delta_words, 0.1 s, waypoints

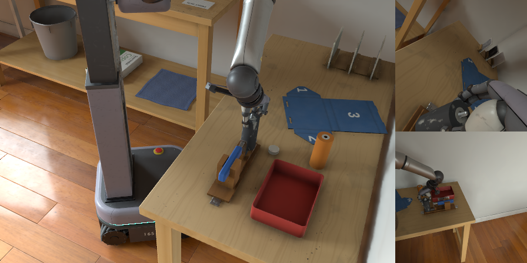R 158 664 813, -1 100 0, 61 0 80, 33, tips 13 16 104, 20 61 105, 5 61 105, -9 34 53. Base. Camera 773, 2 66 75, 100 -3 0

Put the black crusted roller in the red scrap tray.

R up 15 close 15t502521495i499489497m500488496r500500498 B500500500
